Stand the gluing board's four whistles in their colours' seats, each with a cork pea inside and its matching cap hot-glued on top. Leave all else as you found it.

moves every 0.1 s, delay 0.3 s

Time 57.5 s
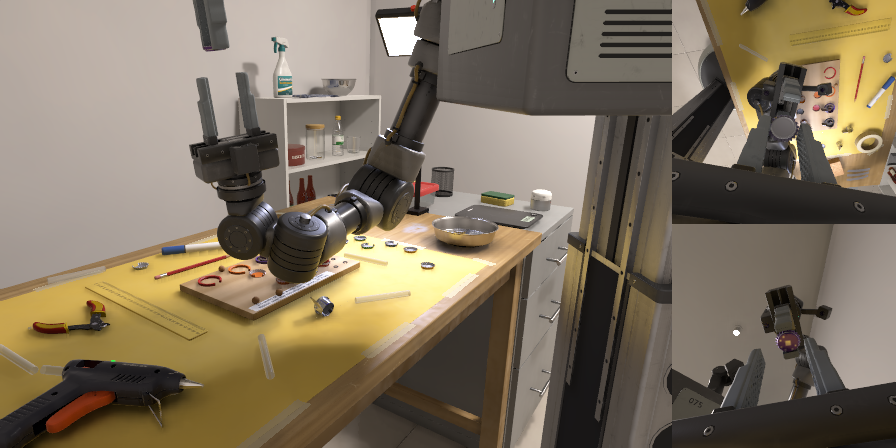C516 R464497415491401489417513446043e519549466 L463489414509599510446496584029e478411347

hold
R500495500500499500500 L501500500
R498490499
R497483498
R497479497
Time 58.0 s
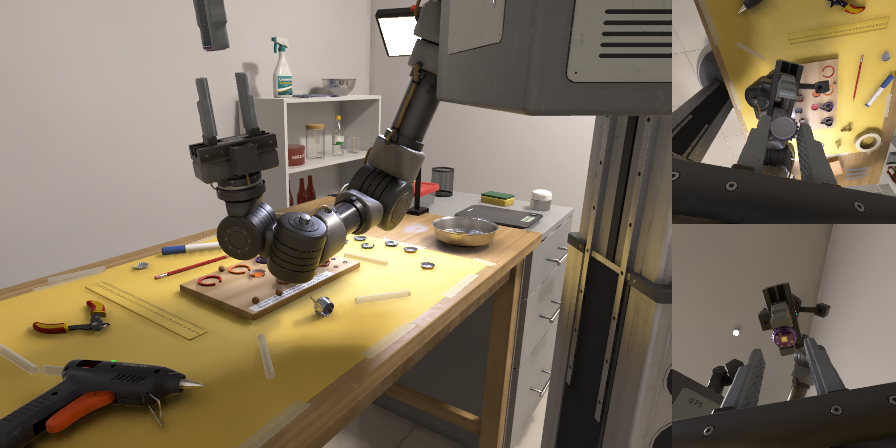C516 R464497415491401489417513446043e519549466 L463489415509599511446496584029e479411348

R498480498
R499485498
R500492499
R500497499500499500500
hold
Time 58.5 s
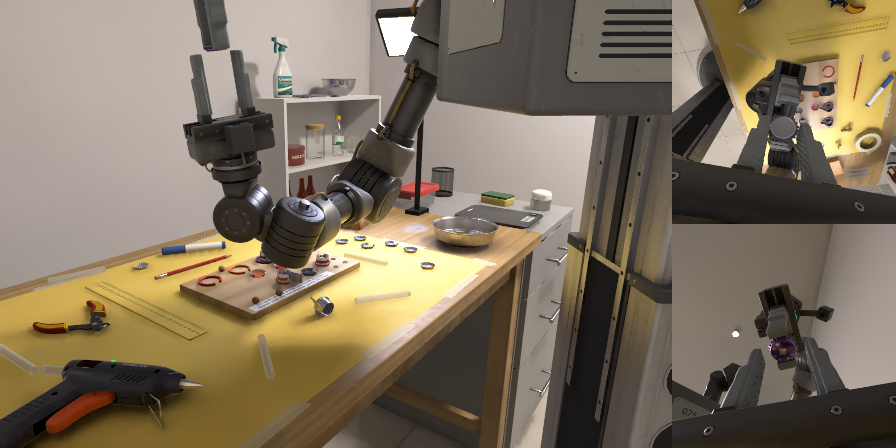C516 R462489414491401489418513445043e513547470 L463489414509599511446496584029e479411348

hold
hold
R500500500500500500486
hold
hold
